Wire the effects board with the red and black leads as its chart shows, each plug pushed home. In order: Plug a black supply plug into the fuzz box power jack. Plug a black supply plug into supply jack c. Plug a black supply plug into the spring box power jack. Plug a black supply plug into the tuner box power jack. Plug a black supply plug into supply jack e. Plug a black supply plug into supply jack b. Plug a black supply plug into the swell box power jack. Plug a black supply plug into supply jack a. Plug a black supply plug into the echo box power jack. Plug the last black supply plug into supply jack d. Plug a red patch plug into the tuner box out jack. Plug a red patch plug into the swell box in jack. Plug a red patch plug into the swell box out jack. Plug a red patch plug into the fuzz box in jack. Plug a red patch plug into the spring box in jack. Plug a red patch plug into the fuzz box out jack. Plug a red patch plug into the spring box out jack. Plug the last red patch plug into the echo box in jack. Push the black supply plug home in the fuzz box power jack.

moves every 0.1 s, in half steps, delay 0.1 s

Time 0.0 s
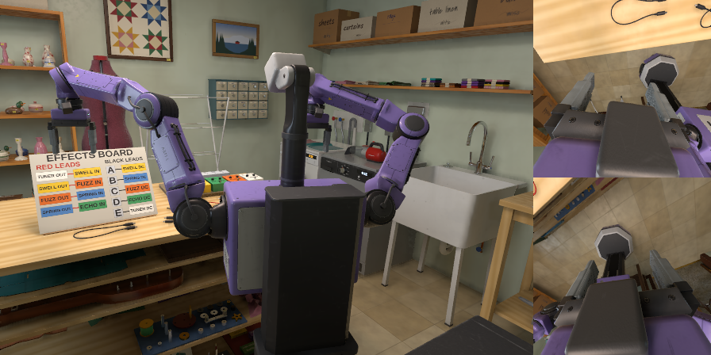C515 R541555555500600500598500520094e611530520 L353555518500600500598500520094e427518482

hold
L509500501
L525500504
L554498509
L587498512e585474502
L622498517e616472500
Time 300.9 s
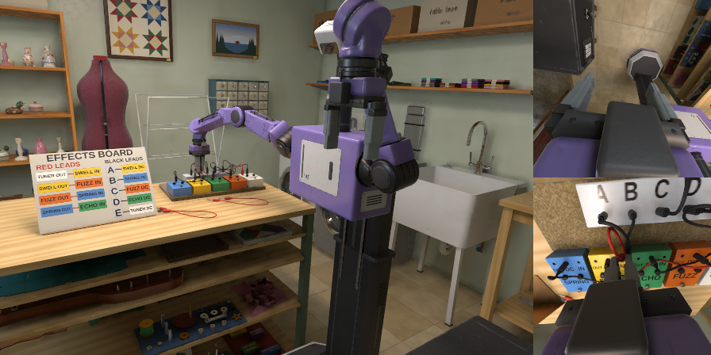C515 R419610691501600498582500557013e476534635 L535528407500600500451500587094e561485486

hold
hold
R500500500500500500500
hold
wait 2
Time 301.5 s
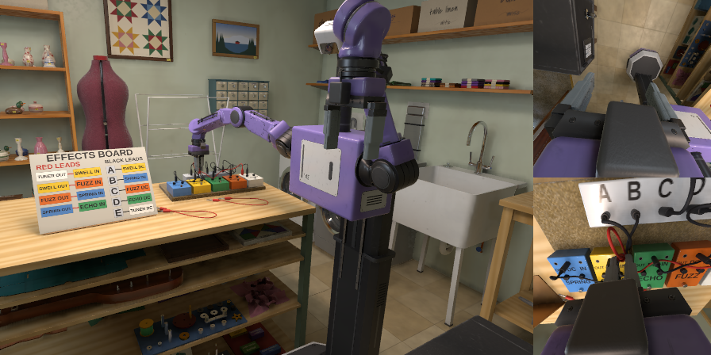C515 R418610691501600498582500557013e476534635 L535528407500600500451500587094e561485486

R499500496505500502500
R501500496511500507500
R502498493517500513500
R506496492522500516500
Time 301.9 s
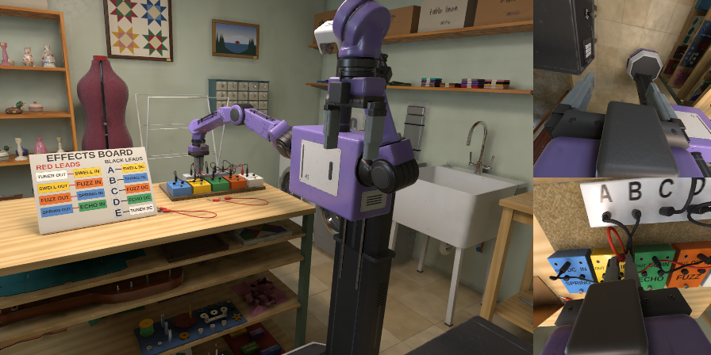C515 R418610691499600502582500557013e476531634 L535528408500600500451500587094e561485486

R507496489527500518500
R507496489530500519500
R507498489530500519500
R509500489528500520500
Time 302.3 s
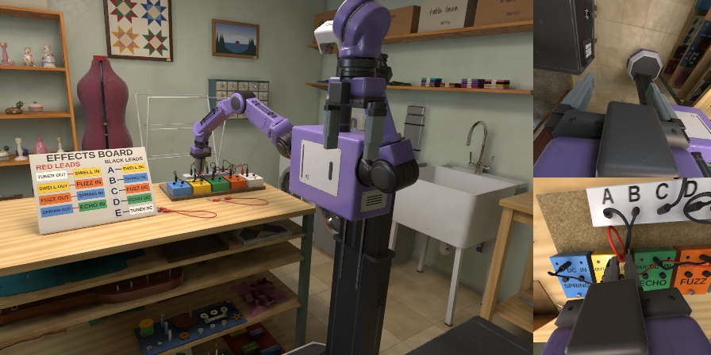C515 R419610689488598517582500557013e477518627 L535528407500600500451500587094e561485486

R509502489527500518500
R509502489528500520500
R509504489530500519500
R509506489527500518500
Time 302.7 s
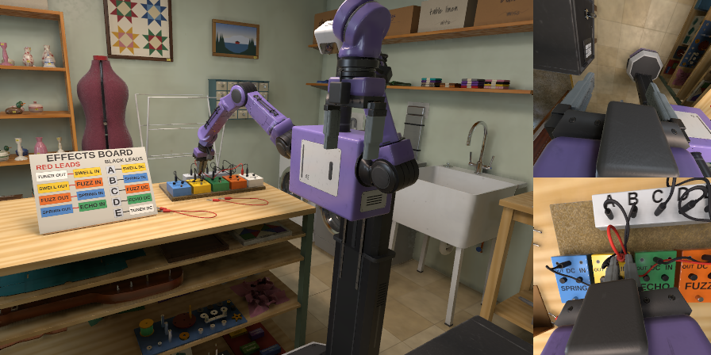C515 R421610687476591534582500558013e478510619 L535528407500600500451500587094e561485486

R507508489522500514500
R504506492517500511500
hold
hold
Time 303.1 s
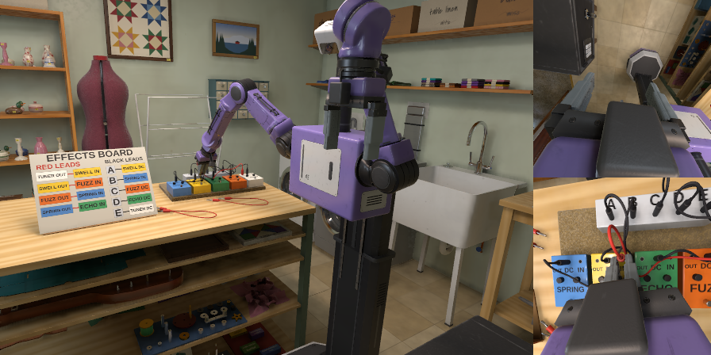C515 R422611686468583545582500558013e477507614 L535528407500600500451500587094e561485486

R500502500
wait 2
R500508500
R500516500500502500500
R499524503500512500500
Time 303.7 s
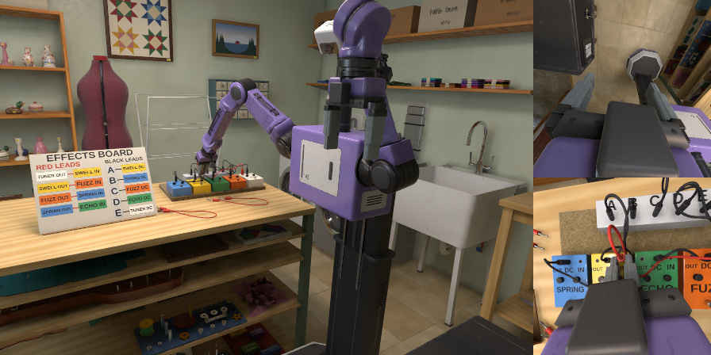C515 R422611686468583546582500558013e477507614 L535528407500600500451500587094e561485486

R499530503500520500500
R499532503499510498500
R499528503499492498500
R499532504497474497500
